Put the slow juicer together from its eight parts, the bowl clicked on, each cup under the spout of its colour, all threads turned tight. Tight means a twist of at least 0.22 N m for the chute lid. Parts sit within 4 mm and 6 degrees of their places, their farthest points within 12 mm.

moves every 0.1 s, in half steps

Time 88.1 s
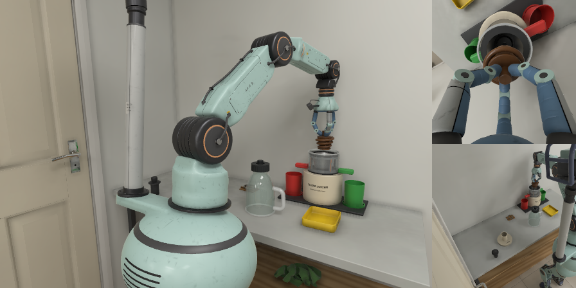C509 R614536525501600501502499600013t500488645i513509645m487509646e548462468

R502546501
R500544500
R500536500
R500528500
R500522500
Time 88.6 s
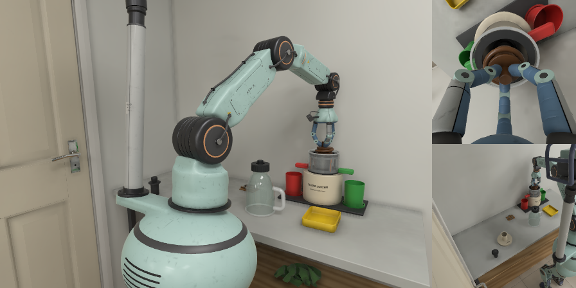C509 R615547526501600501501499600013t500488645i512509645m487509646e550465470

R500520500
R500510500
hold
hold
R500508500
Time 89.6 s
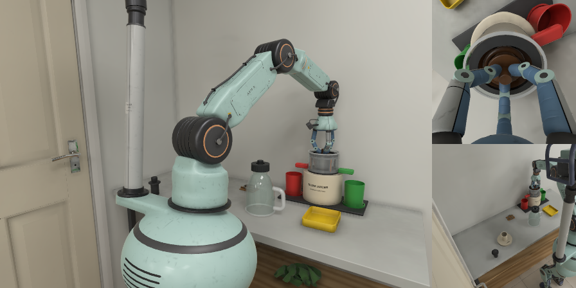C509 R615554526501600501501499600014t500487646i513509646m486509646e551466471

Rt500497500i502502500m498502500
Rt500495500i504502500m496502500
Rt500489500i508504500m492504500
Rt500487501i510504501m491504501
Rt500487502i511504502m491504501
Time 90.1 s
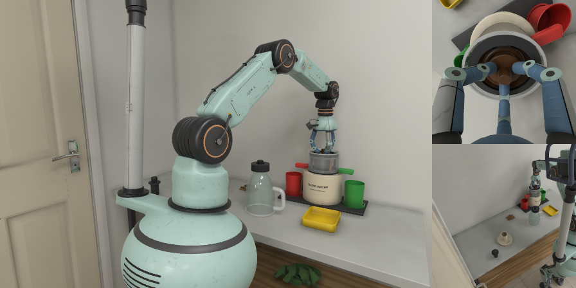C509 R615555526501600501501499600031t500477645i520512645m479513646e551467471

R500504500t500490502i509503502m493503501
R500492500t500495501i504501501m498500500
R500474500t500507498i490495497m511493496
R480462502500496500500t500521492i475486487m526485487
R452466505500490500500t500530485i464480476m535480476
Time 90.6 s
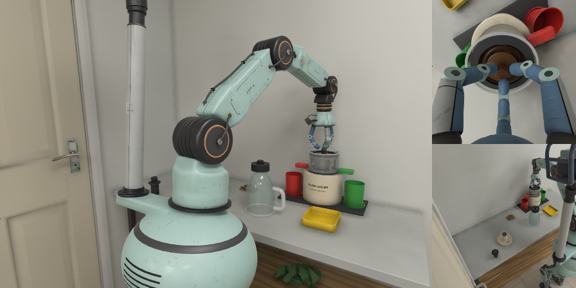C509 R612549526501600501499499600012t500485642i510506640m487507642e549464470

R424478511499486502500t500500501i499499501m501500501
R405490516499484502500t500485507i517510509m485510508
R398500515500482500500i516511510
R398508515500480500500m489507505
R396512516499480502500t500498500
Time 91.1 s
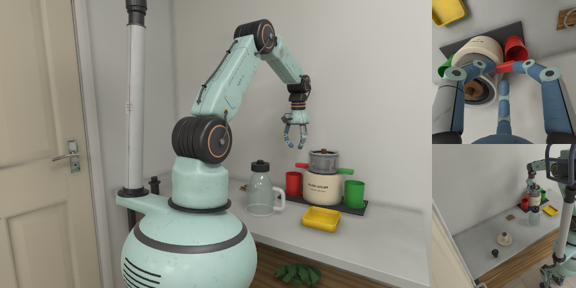C509 R585548530501600501482499598032t500476647i520512646m479512646e535452468

R399514516499482502500
R401516517499482502500t500499500
R400518519499480502500i501500500
R399520516502480501500
R399522516502482501500
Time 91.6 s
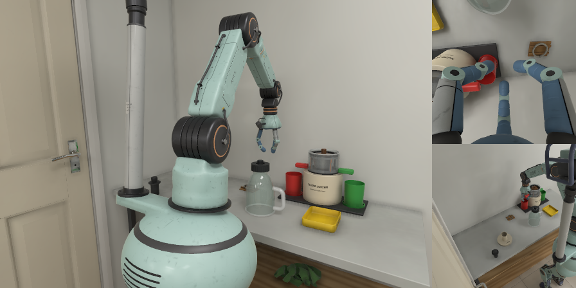C509 R557553535501600501465499594034t500475647i521512647m479512647e523447468

R401524517499482502500
R400524519499480502500t500499500i501501500m499501500
R400524519499480502500t500487500i511507500m488507500
R399526516499482502500t500482500i516509500m484509500
R401528517502482501500
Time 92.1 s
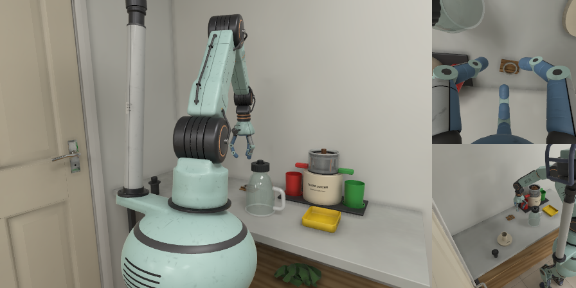C509 R529560540501600500448501586059t500461647i532518647m468519647e513446471

R401528517502480501500
R401528517499480502500
R401528517499482502500
R400528519502482501500
R404528517502480501500
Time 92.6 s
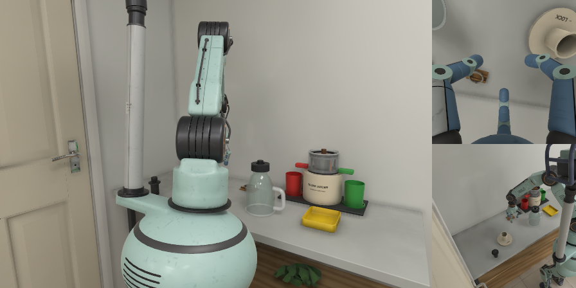C509 R502568545501600500433501575070t500457647i538521647m463522647e503449477

R401528517500480503500
R401526517499482502500
R404524517500482500500
R411522518502482501500
R426518515502486501500
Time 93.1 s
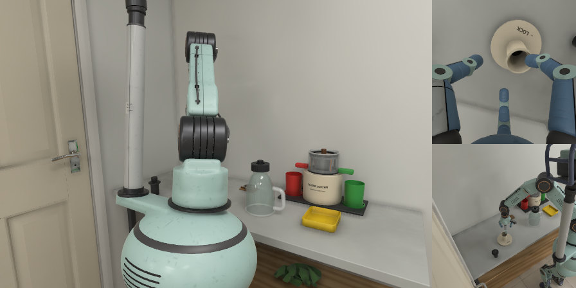C509 R476575550501600500422501562070t500457647i538521647m463522647e491455485

R447512508499490502500
R469506506499494502500
R487502503
hold
hold
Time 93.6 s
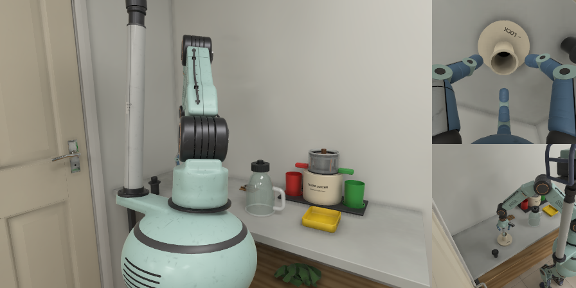C509 R470576550500600499419501559070t500457647i538521647m463522647e487457487

R502502501
R502514501
R502528504503500500500
R502542504
R500550503t500505500i495498500m504497500
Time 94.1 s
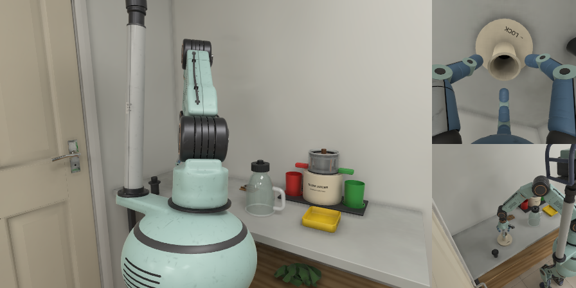C509 R471583551500600500419500559070t500457647i538521647m463522647e487460489

R500550500
R500544500t500505500i495498500m505497500
R500534500t500505500i495497500m505497500
R500526500t500505500i495497500m505498500
R500514500t500505500i495497500m505497500
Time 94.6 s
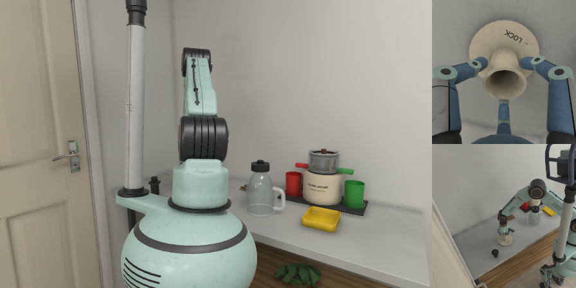C509 R471593551500600500419500559054t500465647i530518647m470517647e486466494

Rt500505500i495497500m505497500
Rt500505500i495497500m505497500
Rt500505500i495497500m505497500
Rt500501499i498499499m502499499
Rt500505498i492495497m508496497
Rt500510496i486492494m514492494
Rt500514495i482490492m518490492
hold
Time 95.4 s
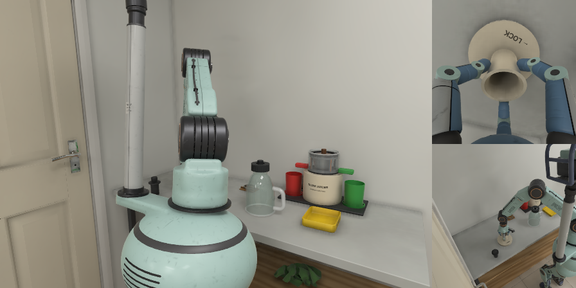C509 R471593551500600500419500559044t500470646i526515646m474515646e486466494

hold
R504484501500498500500i484491493
R511466499500496500500
R530452498500492500500
R549442496500488500500
